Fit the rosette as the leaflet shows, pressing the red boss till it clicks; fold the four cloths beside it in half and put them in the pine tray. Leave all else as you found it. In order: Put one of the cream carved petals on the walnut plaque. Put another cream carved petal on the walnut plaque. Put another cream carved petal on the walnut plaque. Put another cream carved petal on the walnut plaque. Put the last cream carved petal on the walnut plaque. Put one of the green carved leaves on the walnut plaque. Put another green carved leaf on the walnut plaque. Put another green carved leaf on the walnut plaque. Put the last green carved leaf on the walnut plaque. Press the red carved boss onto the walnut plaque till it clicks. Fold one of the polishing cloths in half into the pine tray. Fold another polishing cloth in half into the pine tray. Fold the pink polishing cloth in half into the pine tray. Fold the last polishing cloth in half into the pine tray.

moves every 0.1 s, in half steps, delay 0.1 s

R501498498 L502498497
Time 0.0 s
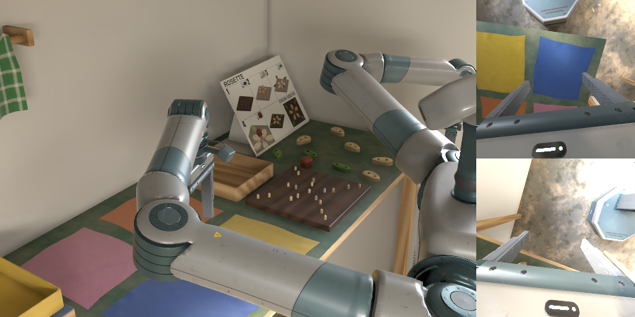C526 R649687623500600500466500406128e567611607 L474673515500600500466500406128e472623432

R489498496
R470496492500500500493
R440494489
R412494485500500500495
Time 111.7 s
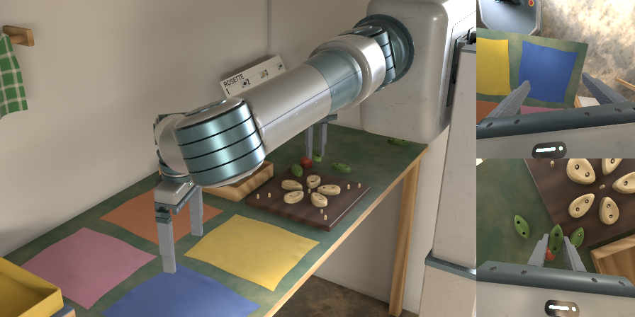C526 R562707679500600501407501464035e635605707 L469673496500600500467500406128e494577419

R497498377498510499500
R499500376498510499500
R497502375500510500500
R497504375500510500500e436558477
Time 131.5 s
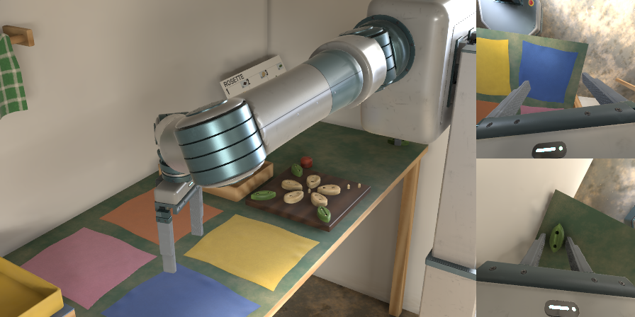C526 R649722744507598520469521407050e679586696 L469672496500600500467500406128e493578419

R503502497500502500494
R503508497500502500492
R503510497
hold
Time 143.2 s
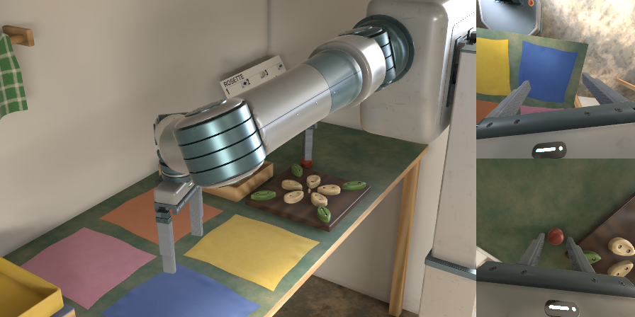C526 R558716701500600500500500400055e629602708 L469673496500600500467500406128e494577419

R502518499
R502510501
hold
hold
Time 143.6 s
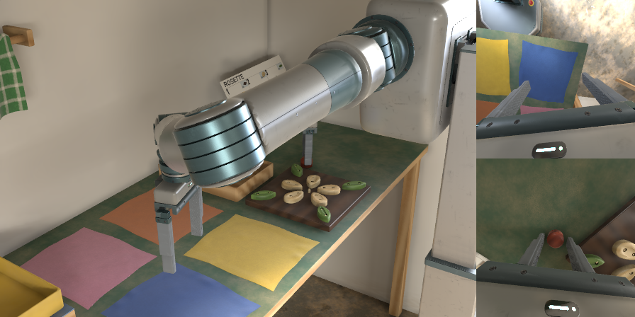C526 R558720701500600500500500400055e628604707 L469673496500600500467500406128e494577419

hold
R502498499500500500460
R502498499500500500460
R502498499500500500460
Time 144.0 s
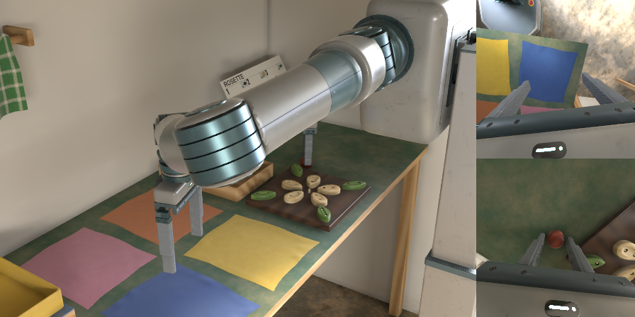C526 R558721701500600500500500400041e628604707 L469673496500600500467500406128e494577419

R502498501500500500490
R500498500499500502490
R500498500499500502490
hold
R502500499
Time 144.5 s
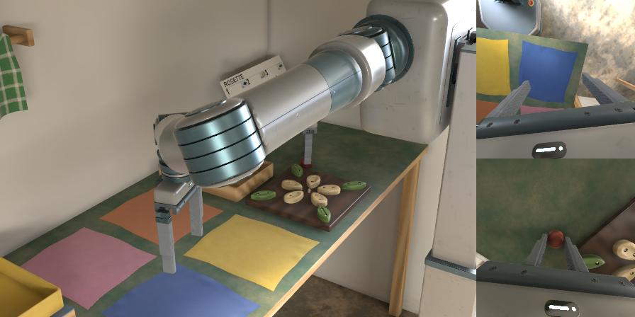C526 R557720701499600500500500400040e628604707 L469673496500600500467500406128e494577419

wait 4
R502480499
R502458494
R500436477
R496428451499500498500e504470507
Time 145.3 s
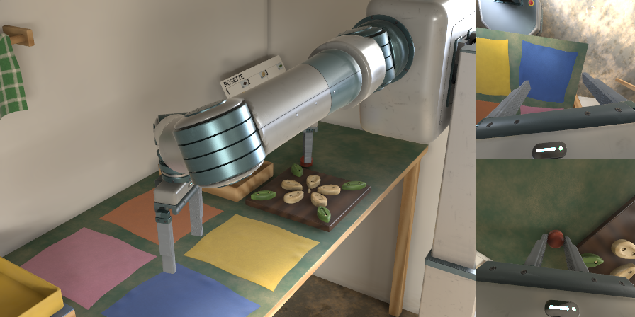C526 R558718701499600500500500400040e629603707 L469673496500600500467500406128e494577419

R495434424e494476507
R494448405e483488504
R493470393e473506499
R492486386e464516497
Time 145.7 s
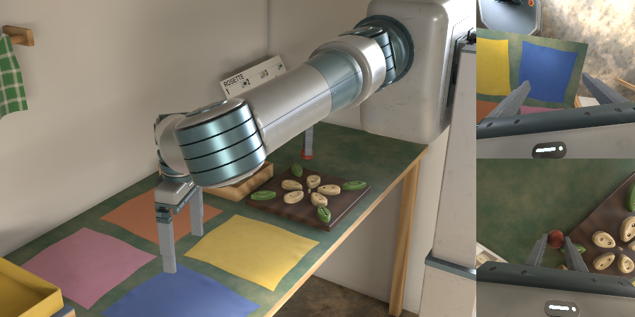C526 R557707691500600500500500400040e629599709 L469673496500600500467500406128e494578419

R491496382e454524494
R493498383e449530491
R494498381e441530489
R494500381e439536486
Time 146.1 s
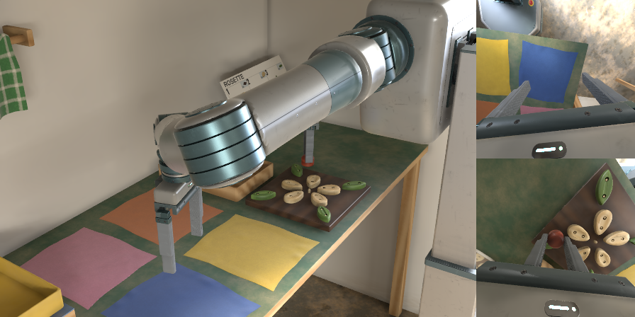C526 R555706671501600500500500400040e623602708 L469673496500600500467500406128e494578419

R493504383
R492510388
R493516407
R496520429
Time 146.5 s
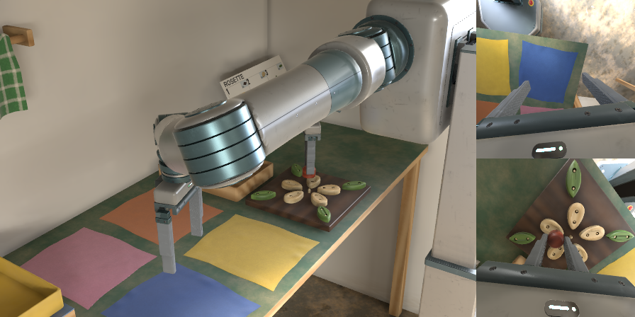C526 R554706651501600500500500400040e612609705 L469673496500600500467500406128e494578419

R501514457
hold
hold
R502500501
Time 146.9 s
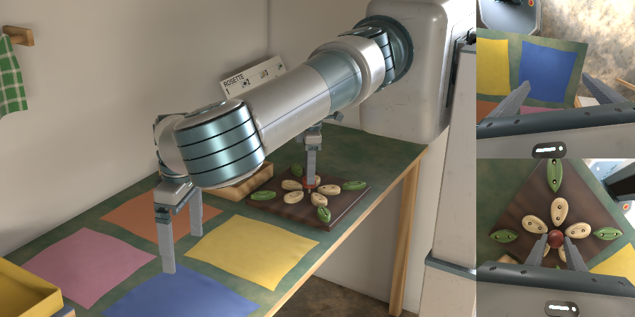C526 R553709642501600500500500400040e606615702 L469673496500600500467500406128e494578419

hold
hold
R502502501
R501504502501500502500
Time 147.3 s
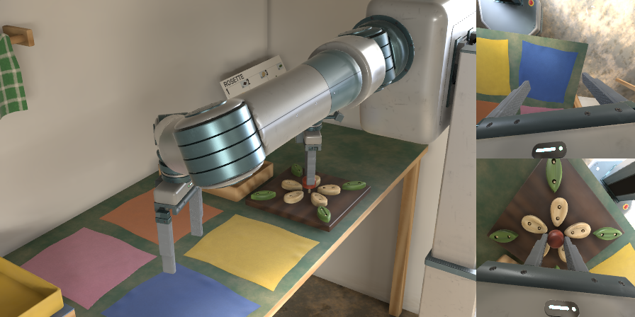C526 R553709642501600500500500400040e606615702 L469673496500600500467500406128e494578419

R503510503
R504512501
R504512501
R502510501
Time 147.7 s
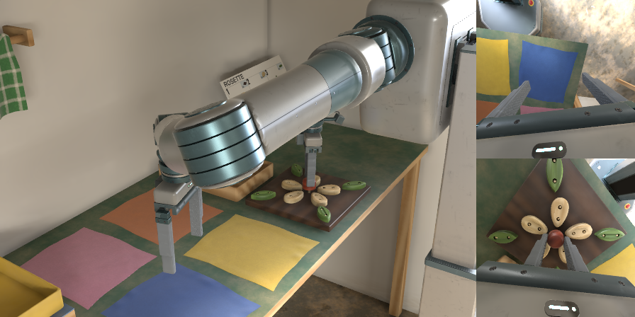C526 R553711642500600500500500400040e607616702 L469673496500600500467500406128e494578419

R502510501
R502510501
R502510501
R502510501
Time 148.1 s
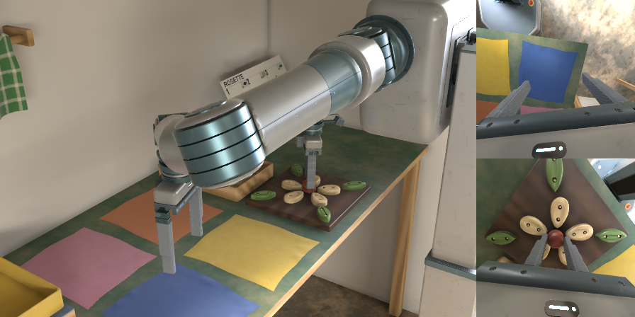C526 R553713642500600500500500400040e607617701 L469673496500600500467500406128e494578419

R502512501
R502512501
R502510501
R502508501
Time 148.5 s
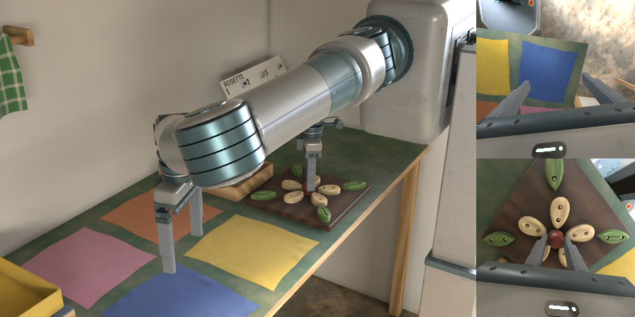C526 R553715642500600500500500400040e607618701 L469673496500600500467500406128e494578419

hold
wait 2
R501508502
R501512502
R501514502
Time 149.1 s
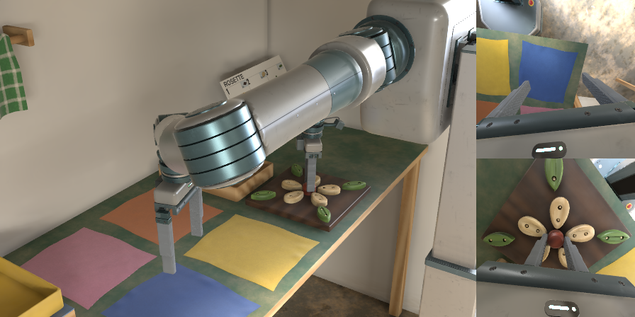C526 R553715642500600500500500400040e607618701 L469673496500600500467500406128e493578419

R501516502
R501518502
hold
R501518502
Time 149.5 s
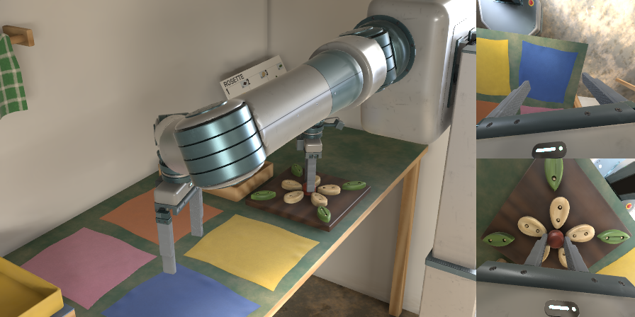C526 R553715642500600500500500400041e607618701 L469673496500600500467500406128e493578419

hold
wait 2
R501510502
R501504502
R501502502
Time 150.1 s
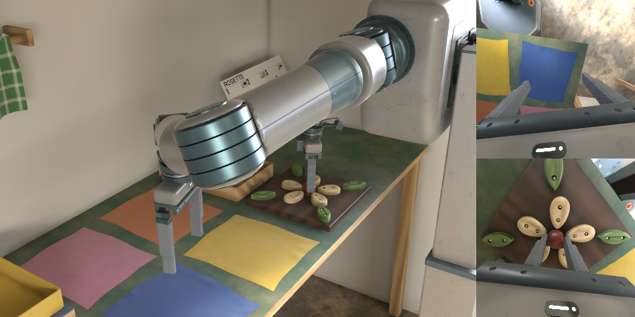C526 R553716642500600500500500400040e607619701 L469673496500600500467500406128e493578419

R501498502e492494500
hold
R501496502
hold
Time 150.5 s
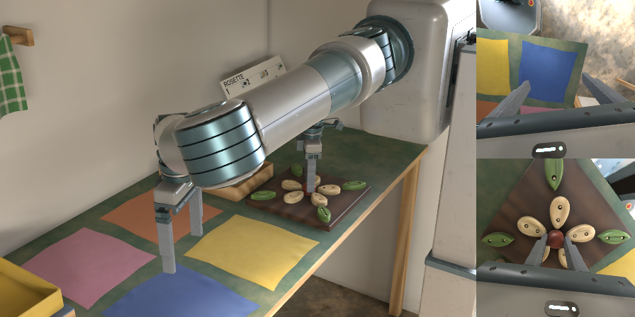C526 R553716642500600500500500400040e607618701 L469673496500600500467500406128e494578419

hold
R501494502
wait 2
R501496502
R501500502500498500514
hold
R502500501
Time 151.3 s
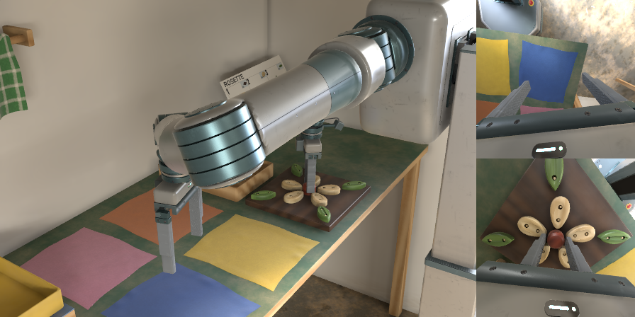C526 R553716642500600500500500400055e607618701 L469673496500600500467500406128e494578419

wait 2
R502490501
R502476501
R502442501
R504418499
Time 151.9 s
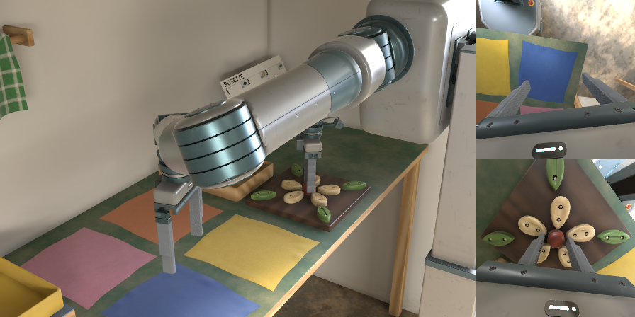C526 R553714642500600500501500400054e606617701 L469673496500600500467500406128e494578419

R504428499
hold
hold
hold
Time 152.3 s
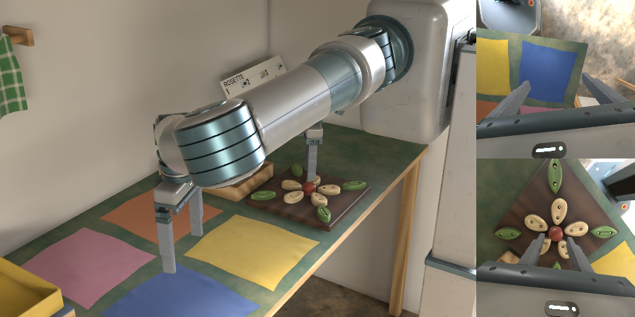C526 R553703642500600500501500400054e607612703 L469673496500600500467500406128e494578419

hold
E508502
R502498501 E531508
E564516
E598524
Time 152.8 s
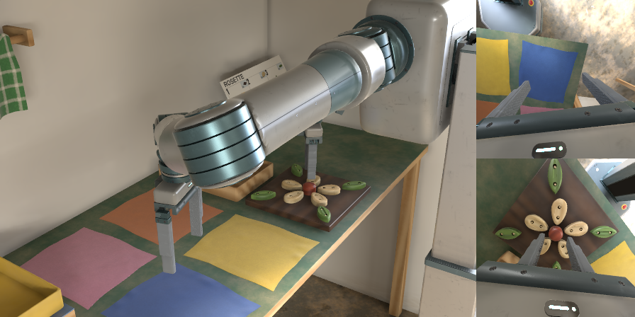C526 R553703642500600500501500400054e607612703 L469673496500600500467500406128e494578419

E623531
E633533
E627532
E604526
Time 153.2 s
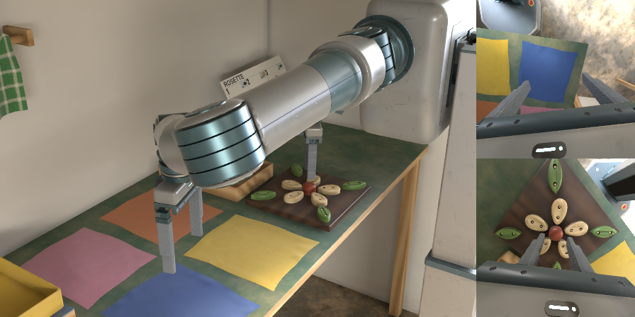C526 R553703642500600500501500400054e607612703 L469673496500600500467500406128e494578419

E568517
hold
hold
hold
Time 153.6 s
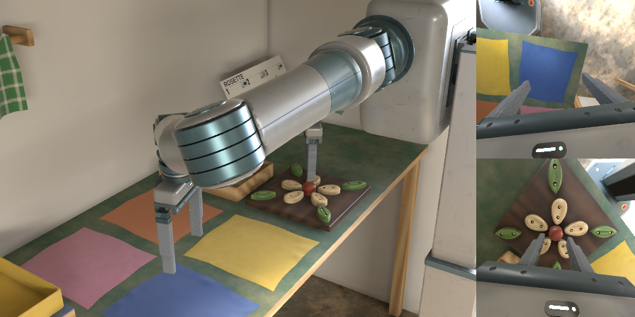C526 R553703642500600500501500400054e607612703 L469673496500600500467500406128e494578419

hold
hold
hold
R496498491500496500500 L506504513500492500496
R488494481500490500500 L512510525500484500489
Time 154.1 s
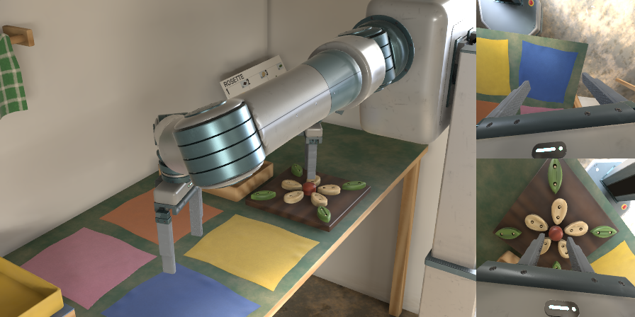C526 R553703642500600500501500400054e607612703 L469673496500600500467500406128e494578419

R479490466500480500500 L521520546500474500500
R470486457500474500500e434498484 L525526559500466500492
R466484450500470500500 L529530566500460500500
R464482446500468500497 L528530569500456500492
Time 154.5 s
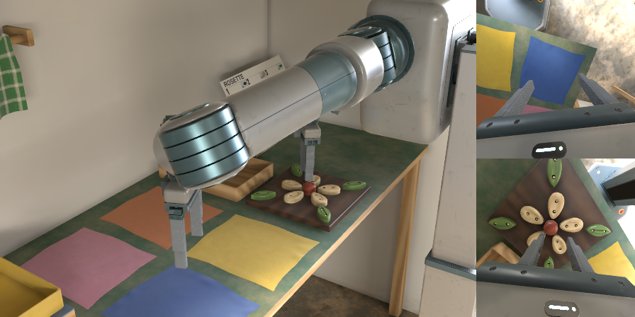C526 R549702636500600500512500401054e601612702 L472676503500600500482500402109e488580423

R466482445500468500500 L530530570500456500500
R466484445500468500500 L531530572500456500493
R464484446500470500500 L531532572500458500500
R464486446500470500500 L529532571501456502492
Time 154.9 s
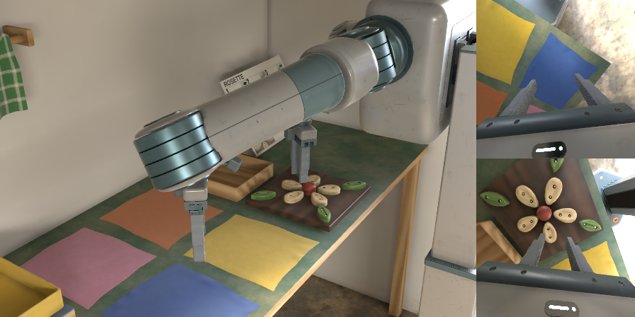C526 R542699627500600500531500405051e588612698 L476682515500600500508500400094e478586434

R464492446500468500500 L529532571501456502500
R464500446500468500500 L529530571501456502493e454542574
R464504446500468500500 L531530572502458499500e457540580
R464506446501468502500 L530530570502458499492
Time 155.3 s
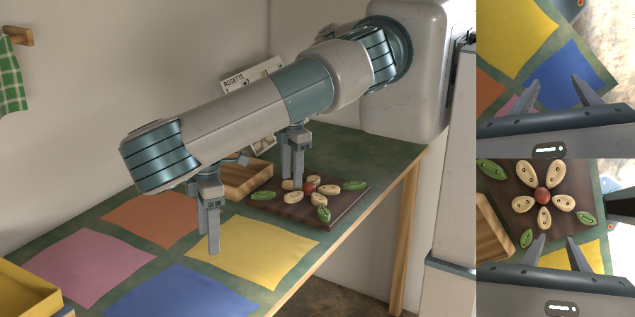C526 R536698618501600501548500412051e576613692 L481688527500600500533500406079e470594446

R464506446499468503500 L530530570500456500500
R464506446498468501500e438496457 L530532570500456500492
R465506448498468501500 L531532572500456500500
R465506448500468500500 L529530572500456500493
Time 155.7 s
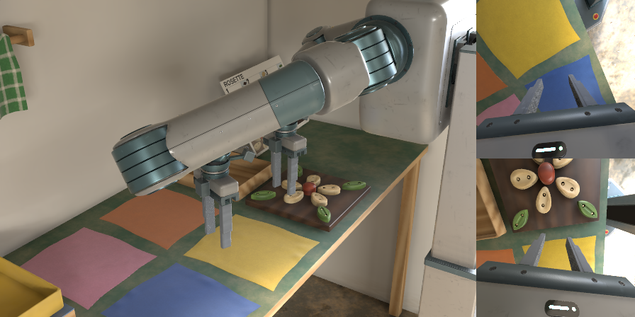C526 R529699609500600500563500423051e566613685 L485693539500600500556500417063e464601459

R467506447500470500500 L530530570500456500500
R467506447500470500500 L529530568501458502496
R471506454500474500500 L527526558501464502500
R478504464500480500500 L521520546503472501500
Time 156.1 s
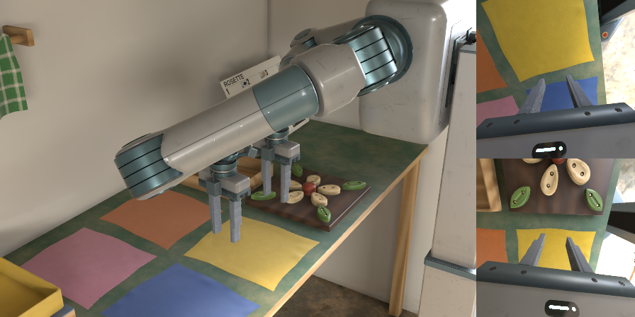C526 R523701600501600501576500435051e556613676 L490699551500600499575500434052e461611473

R487502479500488500500 L513510527
hold
L504500504500498500500
R503498501499500503500
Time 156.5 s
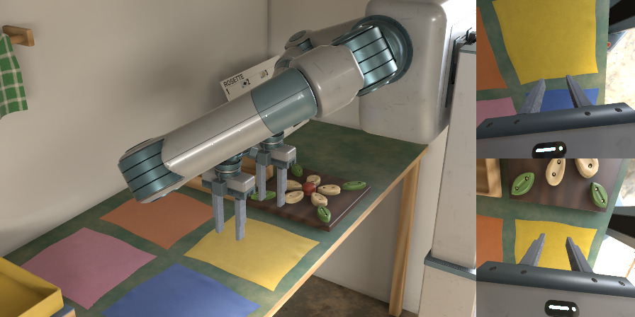C526 R521701596501600501581500441051e551613672 L492701555500600500581500441052e461616479

L503498501
hold
hold
hold
hold
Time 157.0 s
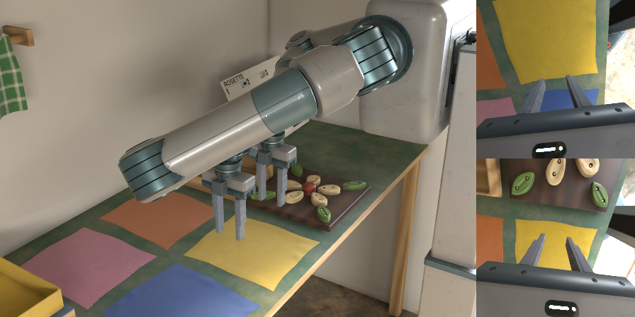C526 R521701596500600500581500441051e552613672 L492701556500600500581500441052e461616479

L504496500
hold
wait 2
R504512500 L504512500
R504526500 L504528500
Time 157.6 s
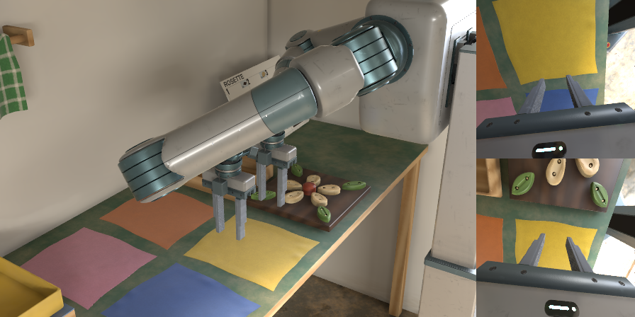C526 R521701596500600500581500441051e552613672 L492701556500600500581500441052e461616479

R506548499500498500500 L506550499
R505562497 L505564497501498502500
R505574497500498500500 L505574497e513532507
R505574497500498500500 L507576496
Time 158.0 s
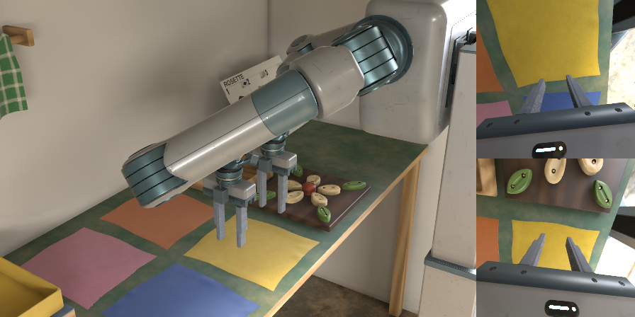C526 R521708596500600501581500442051e553617671 L492708555500600500581500442052e463619479

R504564500500498500500 L506566499500498500500
R504550500498498501500 L506552499
R504536500 L503536501
R504528500 L504528500
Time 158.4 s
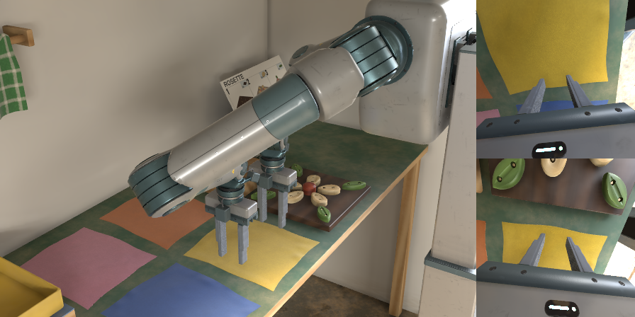C526 R521720596501600500582500443051e555624668 L493720555500600500582500443052e465625480

R502520499 L503520501
R500516500e497502495 L503516501
R502512499 L502510499
R503508501 L502508499
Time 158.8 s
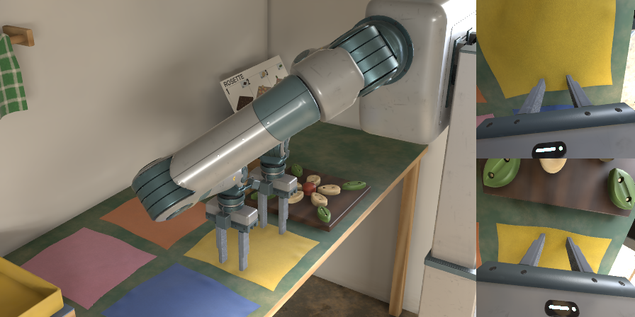C526 R522724596500600500582500443051e556627668 L493724555500600500582500443052e466627481

hold
R503504501
hold
hold
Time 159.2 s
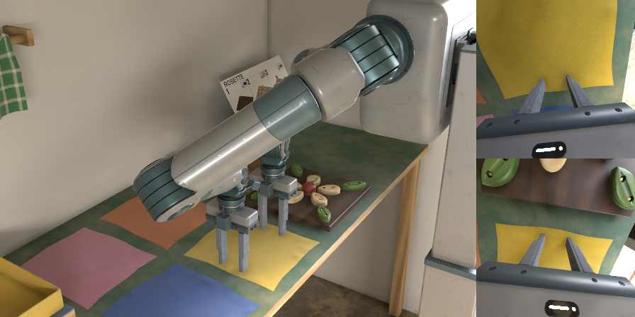C526 R521725596500600500582500443051e555626667 L493725555500600500582500443052e466627481

R503504501500500500494 L502504499500500500493
hold
R503502501 L502502499
hold
R503502501500500500493 L502502499500500500493
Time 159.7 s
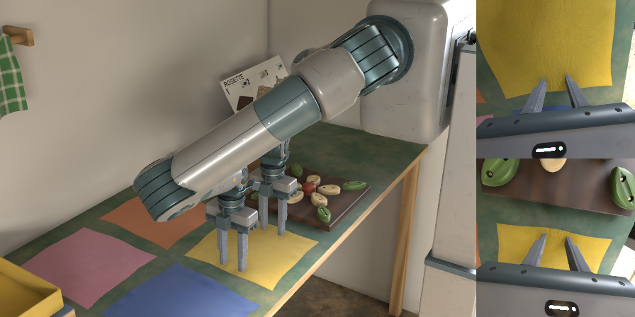C526 R521725596500600500582500443046e555626667 L493725555500600500582500443046e466627481

hold
hold
hold
R503502501500500500493 L502502499500500500493
hold
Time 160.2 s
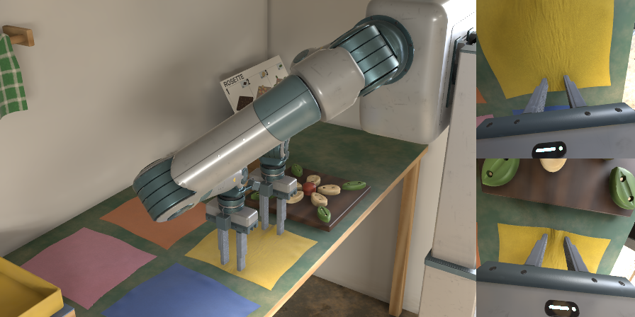C526 R521725596500600500582500443040e555626667 L493725555500600500582500443040e466627481

hold
hold
R503502501500500500494 L502502499500500500494
hold
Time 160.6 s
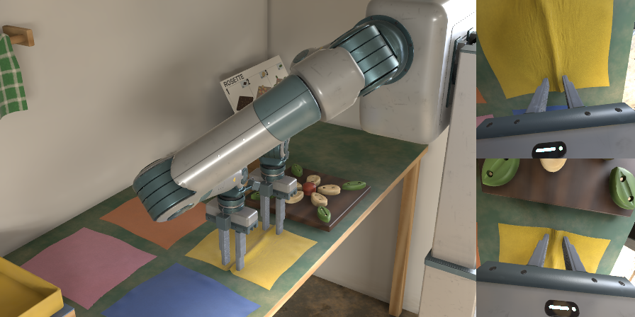C526 R521725596500600500582500443028e555626667 L493725555500600500582500443028e466627481

hold
hold
R503502501500500500493 L503502501500500500493
hold
hold
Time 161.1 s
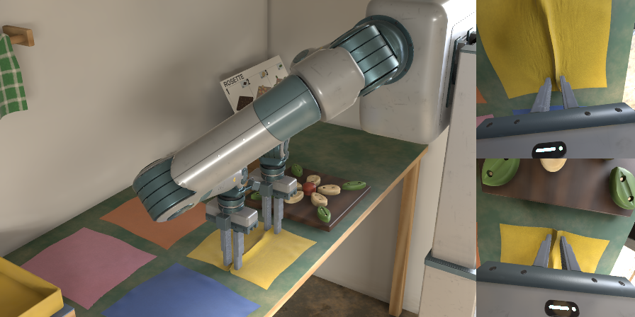C526 R521725596501600500582500443022e555626667 L493725555500600500582500443022e466627481

hold
R503502501498500501494 L502502499500500500493
hold
hold
hold
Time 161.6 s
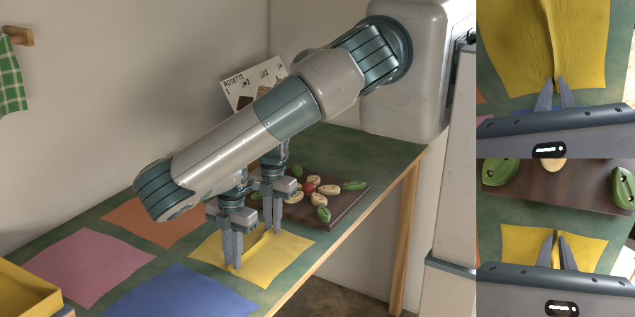C526 R521725596500600500582500443016e555626667 L493725555500600500582500443015e466627481

R503502501500500500494 L504502498500500500494
hold
R505502502500500500495 L502502499500500500495
R504502503500500500495 L502502499500500500495
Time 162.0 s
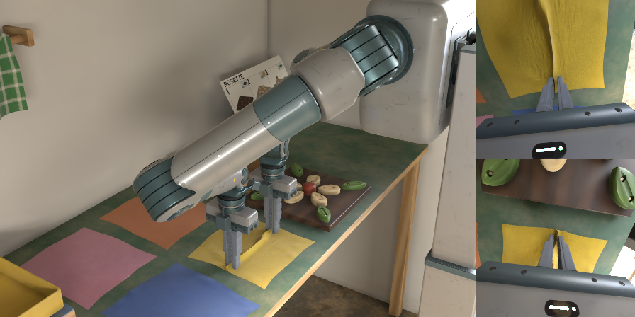C526 R521725596500600500582500443011e555626667 L493725555500600500582500443010e466627481

hold
hold
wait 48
R504484503 L501484502
R504464503 L501464502
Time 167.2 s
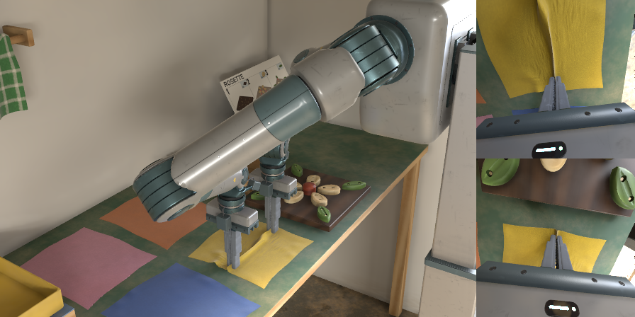C526 R521725596500600500582500443003e555626667 L493725555500600500582500443003e466627481

R503432501 L501432502
R504408498 L502408499
R504392498 L502392499
R503390501 L502390499e476446496
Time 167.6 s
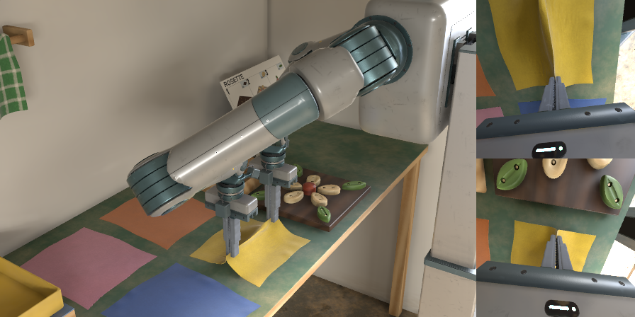C526 R521714596500600500582500443003e554622670 L493714555500600500582500443003e464623479

R497390504 L498390505e475444504
R491392509 L491392509e475444508
R485394514500502500500 L485394514e477444512
R480400519500504500500 L477398521498504501500
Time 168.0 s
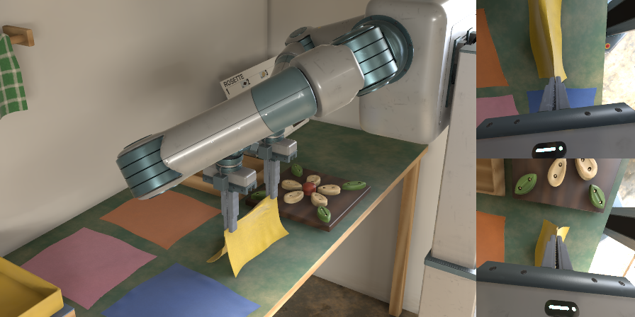C526 R520695597500600500582500443003e551611673 L492695556500600501582501443003e460614479

R477414525500510500500 L462414537500510500500
R473430531500518500500 L447428551500518500500
R470442535500524500500 L437442563500524500500
R468448538500528500500e506462517 L434446569498526501500
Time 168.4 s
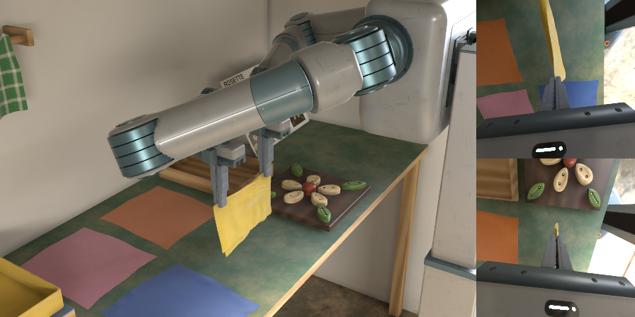C526 R516681601500600500578500438003e551601677 L485681562500600501578501437003e457605482

R470462539500530500500e508470516 L435462575498530501500
R474476542500532500500 L436476581500532500500
R477490543500534500500 L438490587500534500500
R477496543500534500500 L438494591501534502500
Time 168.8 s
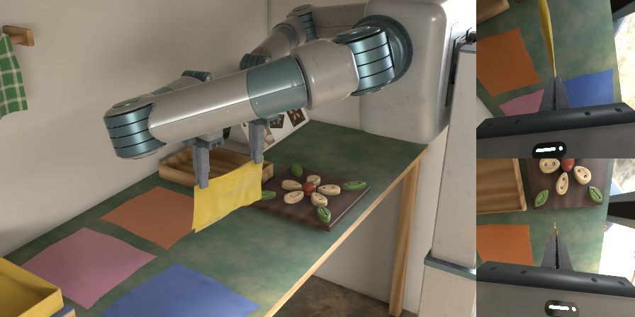C526 R510675607500600500566500425003e552595680 L473675575500600500566500425003e453600491

R475498544500534500500 L441496592501534502500
R474498542500534500500 L442496594501534502500
R474498542501534502500 L444496593501536502500
R473498540501534502500 L446496594501536502500
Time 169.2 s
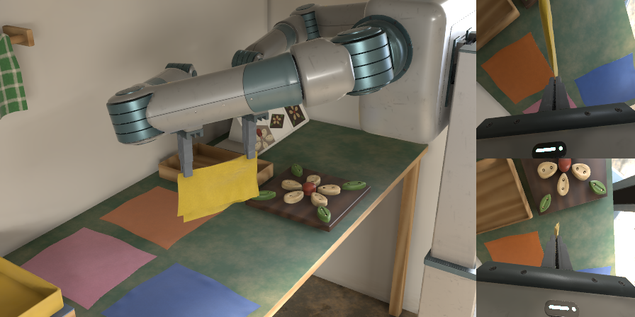C526 R506675615500600500549499413003e555595682 L463675590500600500549500413003e452599505

R470498539501536502500 L447496596501536502500
R468498538500536500500 L447496596501534502500
R468496538500536500500 L450496597501534502500
R466498539500534500500 L450496597501534502500
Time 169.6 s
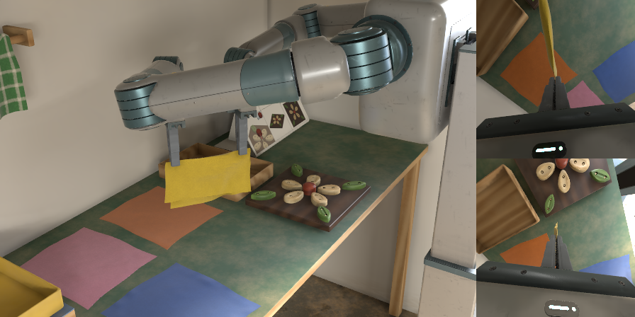C526 R500675622500600500530500405003e557595684 L453675607501600499530499405003e453598520

R465498538501534502500 L452496597501536502500
R462498537501534502500e493498495 L454496597501536502500
R462496535501536502500e490492494 L456496596501536502500
R460496536500534500500e489496492 L458496595502534504500
